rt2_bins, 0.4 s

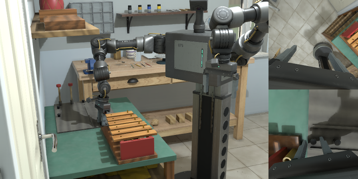R 489 -369 29, 14 -4 -99, -24 -97 0, 43. L 499 389 364, 0 0 -100, 0 -100 0, 110. Base. Camera 1559 967 740, -68 -67 -29, -70 72 -3

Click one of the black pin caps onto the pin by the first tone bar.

0 128 128 128 128 128 128 226 128 128 128 128 128 128 0 128 128 128
